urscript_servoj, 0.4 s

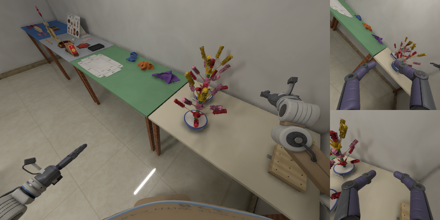R joints 2 39 -8 123 48 -69 86, 458 -536 398, 75 -54 -38, -51 -84 19, 41, tips 0 -29 146, 0 28 147. L joints -33 25 22 110 -40 16 157, 347 312 273, 83 -53 -16, -28 -65 70, 41, tips 0 29 146, 0 -29 147. Torso joints 638. Base. Head -6 49. Camera 91 -8 765, 66 -7 -75, -10 -99 0
servoj([0.0400, 0.6787, -0.1419, 2.1381, 0.8418, -1.2022, 1.5087]) # right
rq_move(172) # right
set_thumb([0.000, -0.029, 0.146]) # right
set_index([0.000, 0.028, 0.147]) # right
servoj([-0.5724, 0.4436, 0.3925, 1.9222, -0.6941, 0.2825, 2.7429]) # left
rq_move(171) # left
set_thumb([0.000, 0.029, 0.146]) # left
set_index([0.000, -0.029, 0.147]) # left
set_torso([0.638])
set_base([0.000, 0.000, 0.0000])
set_head([-0.1003, 0.8489])

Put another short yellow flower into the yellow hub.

servoj([-0.1320, 0.6475, -0.1725, 2.0160, 1.1079, -0.9392, 1.5532]) # right
rq_move(173) # right
servoj([-0.5711, 0.4437, 0.3921, 1.9225, -0.6938, 0.2803, 2.7438]) # left
rq_move(172) # left
set_base([0.000, 0.000, 0.0004])
set_head([-0.1018, 0.8500])
